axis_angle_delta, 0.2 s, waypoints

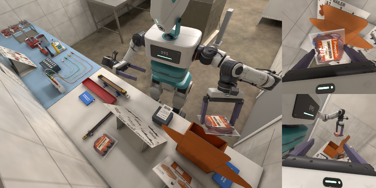R 311 -96 348, -6 99 -10, 92 10 38, 128. L 417 399 337, 47 18 -86, 42 -91 4, 125. Base. Camera 800 280 975, -46 -37 -81, -51 86 -11

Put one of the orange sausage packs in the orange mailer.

right position: 1.6 -0.7 -0.1; rotation: -0.05 0.45 -0.89 4.2; gripper: 10.9
left position: 0.2 0.0 -0.2; rotation: 0.13 0.43 -0.89 1.1; gripper: 11.5
